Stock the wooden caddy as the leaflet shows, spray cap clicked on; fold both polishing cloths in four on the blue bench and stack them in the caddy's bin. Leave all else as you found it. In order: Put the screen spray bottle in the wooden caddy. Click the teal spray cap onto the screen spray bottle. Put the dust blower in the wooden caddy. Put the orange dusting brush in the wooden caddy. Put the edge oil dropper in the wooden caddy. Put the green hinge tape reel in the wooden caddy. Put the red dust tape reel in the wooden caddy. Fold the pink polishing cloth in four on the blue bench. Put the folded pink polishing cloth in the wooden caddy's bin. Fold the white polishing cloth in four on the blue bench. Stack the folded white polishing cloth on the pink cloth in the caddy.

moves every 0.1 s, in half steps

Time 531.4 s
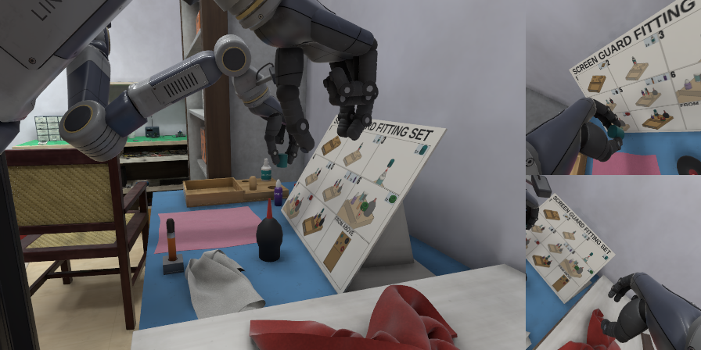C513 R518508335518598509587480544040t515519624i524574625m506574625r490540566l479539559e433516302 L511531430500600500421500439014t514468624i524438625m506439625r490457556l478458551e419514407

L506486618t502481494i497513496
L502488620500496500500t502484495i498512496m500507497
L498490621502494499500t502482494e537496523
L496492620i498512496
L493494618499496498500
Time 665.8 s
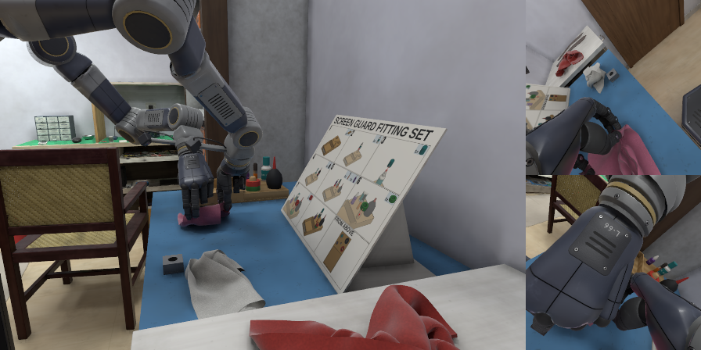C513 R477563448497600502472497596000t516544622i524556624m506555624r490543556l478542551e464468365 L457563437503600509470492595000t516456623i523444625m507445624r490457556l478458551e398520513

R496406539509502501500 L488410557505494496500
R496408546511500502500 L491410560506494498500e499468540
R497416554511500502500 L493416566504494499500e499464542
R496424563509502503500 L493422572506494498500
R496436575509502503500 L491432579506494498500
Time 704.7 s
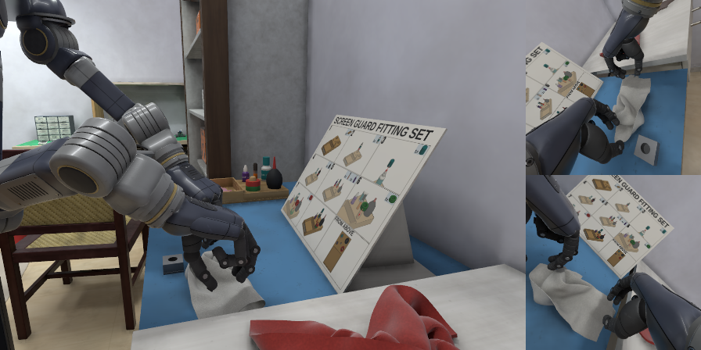C513 R487561355517598505588482543025t515527624i524567625m506567625r490540566l478539559e390540368 L470562390503600499410503543027t515474624i523432626m506432626r490460566l479461559e415517476

R527480529499482479500e499498484
R530476532498480475500e501498485 L498498501
R532472538499478471500e501498485
R533466542500478468500e501498483
R534464545499478465500e500496481
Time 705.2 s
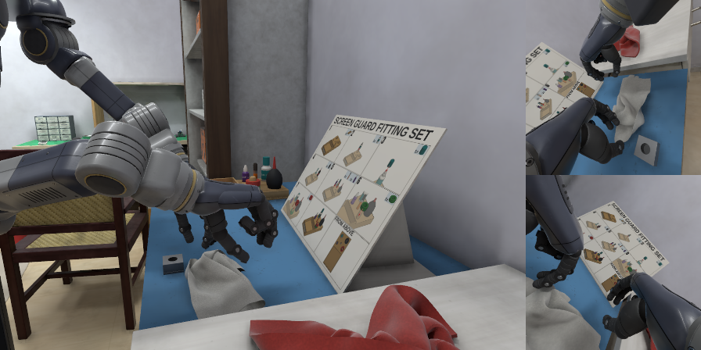C513 R498553365541591510570462560025t515527624i524567625m506567625r490540566l478539559e390539364 L470562390503600499410503543027t515474624i523432626m506432626r490460566l479461559e415517476

R533462548498478463500e499496479
R531460549500480462500e499496477
R529460549502484461500e496494476
R525464544502488461500e494494475
R522468539502490461500e493494473
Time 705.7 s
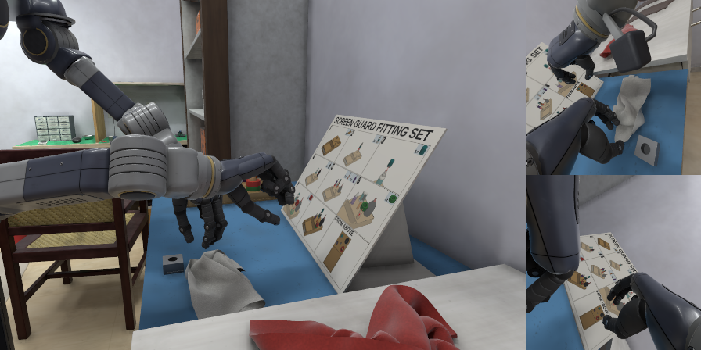C513 R507542378568571518542442569025t515527624i524567625m506567625r490540566l478539559e390538357 L470562390503600499410503543027t515474624i523432626m506432626r490460566l479461559e415517476

R520468533505496465500e494492468
R517470526510504473500e494488464
R512472517515508482500e495484455
R508476512521512493500e496478444
R502484506529516505500e497470435
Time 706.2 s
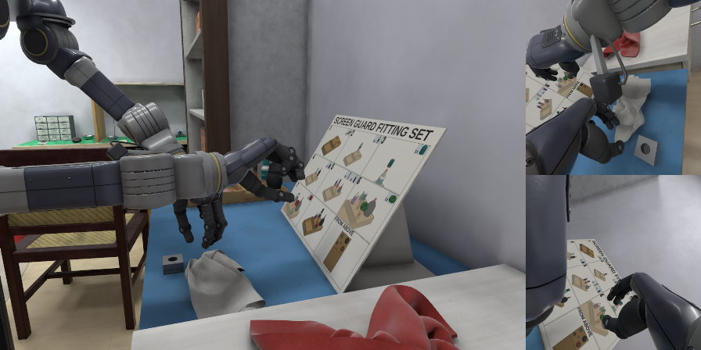C513 R512535384580556522536426557025t515527624i524567625m506567625r490540566l478539559e388534345 L470562390503600498410503543027t515474624i523432626m506432626r490460566l479461559e415517476

R495502497533520516500e497464434
R490530484535526528500e496464438
R489560468534534537500e495466449
R487580454529540543500e497472461
R482584447521540544500e497478473
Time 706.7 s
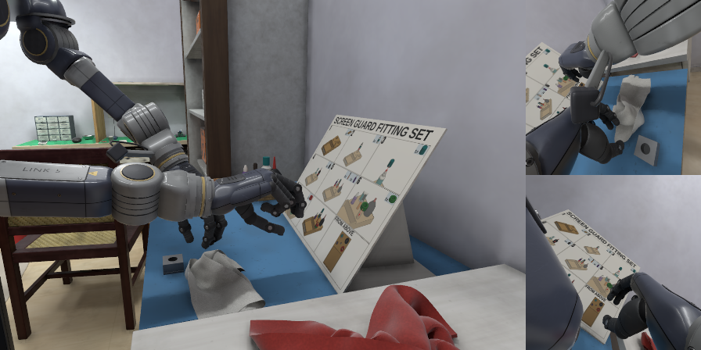C513 R509550375565573518571432518025t515527624i524567625m506567625r490540566l478539559e386524330 L470562390503600499410503543027t515474624i523432626m506432626r490460566l479461559e415517476

R480568448515536537500e500484481
R479550456509528533500e501486485
R480530467505518528500e503486484
R480516471501508523500e504482480
R480508471496502520500e502478476
